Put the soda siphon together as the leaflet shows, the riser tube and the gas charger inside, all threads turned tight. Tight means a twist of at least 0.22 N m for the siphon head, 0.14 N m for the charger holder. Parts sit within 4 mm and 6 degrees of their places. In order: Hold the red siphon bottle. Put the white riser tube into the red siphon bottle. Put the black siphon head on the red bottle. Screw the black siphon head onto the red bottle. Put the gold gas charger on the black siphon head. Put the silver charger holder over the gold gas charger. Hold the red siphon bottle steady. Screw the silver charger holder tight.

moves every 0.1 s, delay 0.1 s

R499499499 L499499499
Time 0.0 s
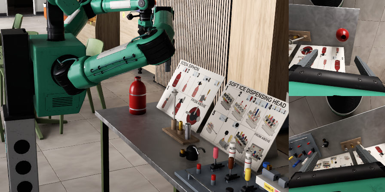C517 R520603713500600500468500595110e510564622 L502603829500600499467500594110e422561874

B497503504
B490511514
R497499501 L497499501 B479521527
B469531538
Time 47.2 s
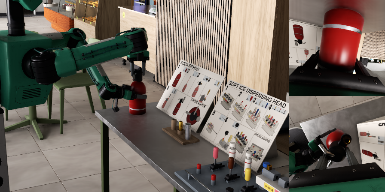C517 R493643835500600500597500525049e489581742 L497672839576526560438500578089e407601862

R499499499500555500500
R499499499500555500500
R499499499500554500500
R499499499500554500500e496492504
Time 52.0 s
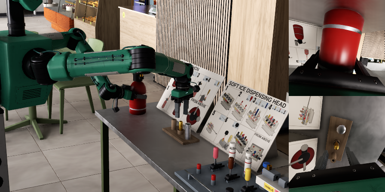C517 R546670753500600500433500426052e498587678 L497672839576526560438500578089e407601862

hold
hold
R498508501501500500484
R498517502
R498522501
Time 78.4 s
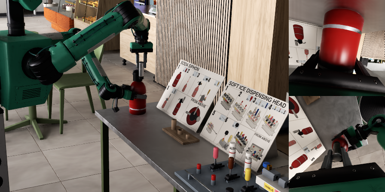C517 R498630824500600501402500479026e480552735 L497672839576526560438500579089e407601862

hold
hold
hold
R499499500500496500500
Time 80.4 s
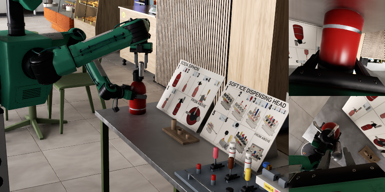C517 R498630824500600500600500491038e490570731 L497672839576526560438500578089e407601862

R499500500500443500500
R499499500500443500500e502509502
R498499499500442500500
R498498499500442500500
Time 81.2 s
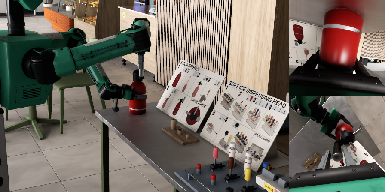C517 R498630824500600500499500600038e493577731 L497672839576526560438500578089e407601862

R498499500500442500500
R499500500500443500500
R498499500500443500500e500505503
R498499500500446500500
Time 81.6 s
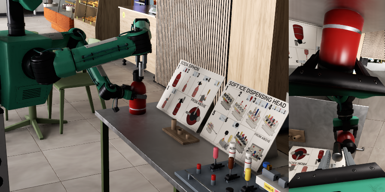C517 R498630824500600500425500566038e494580731 L497672839576526560438500578089e407601862

R498499500500466500500
R499499500499487500500
hold
R499499500500500500462
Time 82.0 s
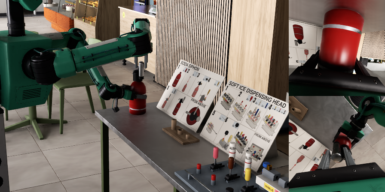C517 R498630824500600500402500520038e494581731 L497672839576526560438500578089e407601862

hold
hold
hold
R498499499500504500500
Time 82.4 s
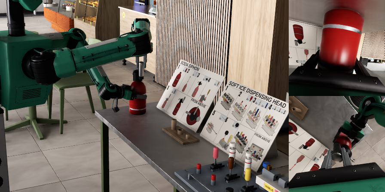C517 R498630824500600500402500520026e494581731 L497672839576526560438500578089e407601862

R498499499500523500500
R498499500500545500500
R498499500500555500500
R498499500500557500500e498494502
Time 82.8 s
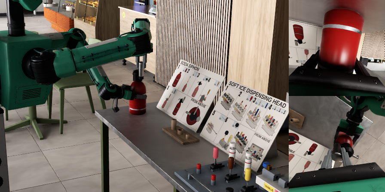C517 R498630824500600500414500551026e494581731 L497672839576526560438500579089e407601862

R499499499500558500500
R499499499500558499500
R499499499499557499500
R499499499499557500500e496492504
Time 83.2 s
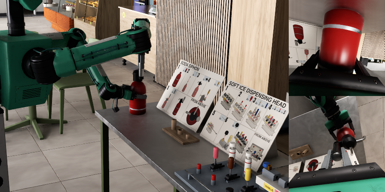C517 R498630824500600500480500598026e493578731 L497672839576526560438500579089e407601862

R499499499499558500500
R499499498499558499500
R499499498499557499500
R499499498499557500500
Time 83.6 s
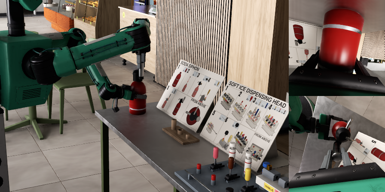C517 R498630824500600501559499581026e492574731 L497672839576526560438500579089e407601862

R499499498499558500500
R499499498499558500500e496492504
R498499498499558500500
R498499499499557500500
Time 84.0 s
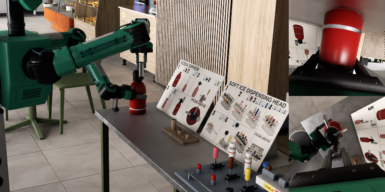C517 R498630824500600501600500510026e491571731 L497672839576525560438499579089e407601862

R498499499499557500500e494490506
R499499499499558500500
R498499498499558500500
R498500498499557500500
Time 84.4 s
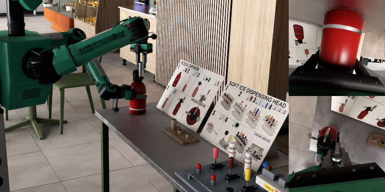C517 R498630824500600501581500441026e489567731 L497672839576525560438500579089e407601862

R498500498499557500500
R498500499499558500500e493490506
R499500499499558500500
R499500499499557500500
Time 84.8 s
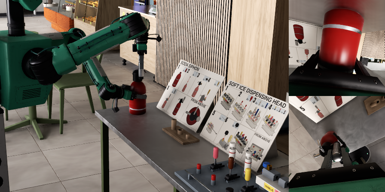C517 R498630824500600501499501400026e487562732 L497672839576525560438500579089e407601862

R498500499499557500500e491489507
R498500499499557500500
R498500499499558500500
R499500499499554500500
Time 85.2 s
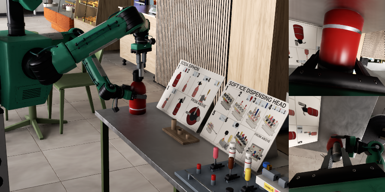C517 R498630824500600501433501426026e484557733 L497672839576526560438500579089e407601862

R499499499499534500500
R499499499499513500500
hold
hold
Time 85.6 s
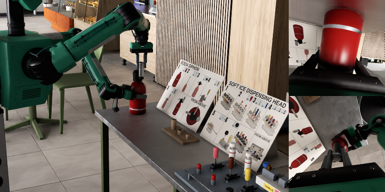C517 R498630824500600500402500479026e481553735 L497672839576526560438500579089e407601862

R498499498499500500512
hold
hold
R499499500
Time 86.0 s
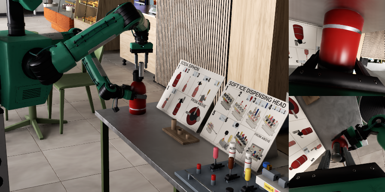C517 R498630824500600500402500479038e481553735 L497672839576526560438500578089e407601862

R499499500500496500500
R499499500500480500500
R498499500500463500500
R499499500500453500500
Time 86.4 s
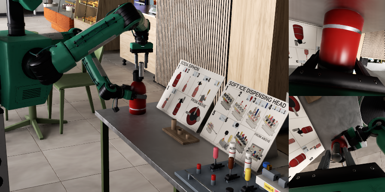C517 R498630824500600500405500468038e482554734 L497672839576526560438500578089e407601862

R499499500500451500500
R498499500500451500500e506511500
R498499500500452500500
R498499500500452500500
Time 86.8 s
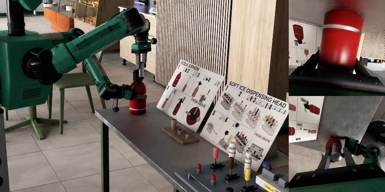C517 R498630824500600500441500420038e485559733 L497672839576526560438500578089e407601862

R499500499500455500500
R499499500500471500500
R498499500500489500500
hold
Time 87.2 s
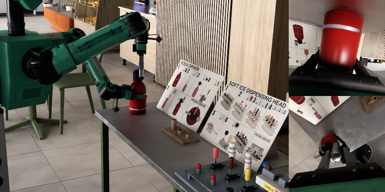C517 R498630824500600500505500400038e487563732 L497672839576526560438500578089e407601862

R499499499500500500462
hold
R499499500
hold
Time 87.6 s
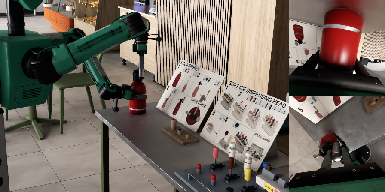C517 R498630824500600500507500400026e487563732 L497672839576526560438499579089e407601861

R499499499500504500500
R499499499500521500500
R499499499500540499500
R499499499500550499500e492489506
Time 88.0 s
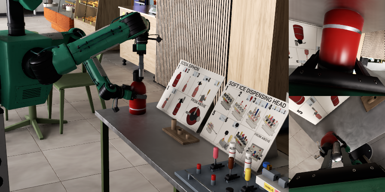C517 R498630824500600500495500400026e487562732 L497672839576526560438499579089e407601861

R499499499500552499500
R499499499500552499500
R499499499499552499500
R499499499499552499500
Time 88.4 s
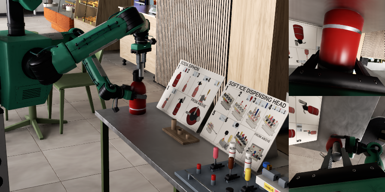C517 R497631824500600500429500429026e484557733 L497672839576525560438499579089e407601861

R499499499499549499500
R499499498500532499500
R499499498500514500500
hold
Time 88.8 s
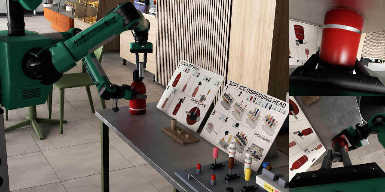C517 R498631824501600500401501484027e481553735 L497672839577525559439500579089e407601862

hold
R499499499499501500518 L498499501499499500521
hold
R498499500
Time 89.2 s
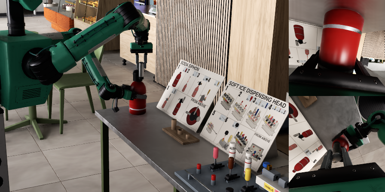C517 R498631824500600500401500487038e481553735 L497672839576526559439500579089e407601862

hold
R499496500 L498499498
R499481500 L487499489
R500465499501500500517 L475498480e502502499
